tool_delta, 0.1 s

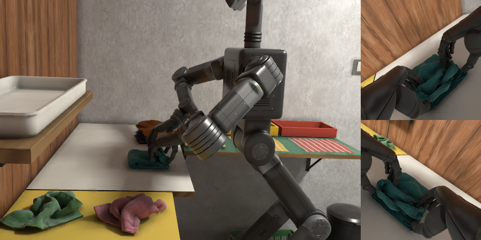R -64 443 1511, -11 96 -27, -92 -20 -33, 40, tips 15 19 124, 21 75 126, 4 75 125, -13 75 122, -27 77 109. L -47 442 1388, -16 96 24, 97 21 -16, 41, tips 15 -19 124, 21 -75 125, 4 -75 125, -12 -75 121, -28 -76 109. Base. Camera 1283, 1 20 98, 100 -5 0

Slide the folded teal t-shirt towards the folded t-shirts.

R500500500500500500499t500500500i500499500m500499500r500500499l500500500 L500500500500500500499t500500500i500500500m500500500r500500500l500500500 B500500500
